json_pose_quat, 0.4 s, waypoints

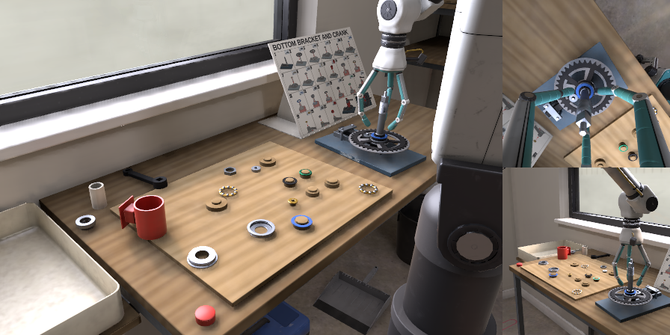R 158 -695 102, 0 0 -100, 9 100 0, 54, tips 0 -34 199, 29 16 199, -29 17 200. Base. Camera 76 456 532, 33 -82 -46, -93 -37 0
{"arm": {"position": [0.158, -0.695, 0.102], "rotation": [0.002, 0.046, 0.999, 0.000], "gripper": 0.054, "thumb": [0.000, -0.034, 0.199], "index": [0.029, 0.016, 0.199], "middle": [-0.029, 0.017, 0.200]}, "base": [0.000, 0.000, 0.000]}

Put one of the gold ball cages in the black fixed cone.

{"arm": {"position": [0.160, -0.693, 0.200], "rotation": [0.000, 0.046, 0.999, 0.001], "gripper": 0.056, "thumb": [0.000, -0.035, 0.199], "index": [0.030, 0.017, 0.199], "middle": [-0.030, 0.017, 0.200]}}
